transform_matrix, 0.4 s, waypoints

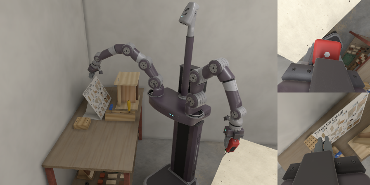R 338 -701 1178, 12 -49 -86, -97 -24 0, 8. L 89 480 1049, 0 0 -100, 77 -64 0, 46. Base. Camera 1151 901 1908, -57 -68 -45, -76 65 0
right matrix: 0.211 -0.970 0.122 0.338 -0.837 -0.244 -0.490 -0.701 0.505 0.001 -0.863 1.178; gripper: 0.008
left matrix: 0.637 0.771 0.002 0.089 0.771 -0.637 0.001 0.480 0.002 0.001 -1.000 1.049; gripper: 0.046
base: 0.000 0.000 0.000

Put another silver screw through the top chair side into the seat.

right matrix: 0.108 -0.992 0.059 0.185 -0.858 -0.123 -0.499 -0.706 0.502 0.003 -0.865 1.179; gripper: 0.000
left matrix: 0.637 0.771 0.004 0.089 0.771 -0.637 0.001 0.480 0.003 0.003 -1.000 1.050; gripper: 0.036
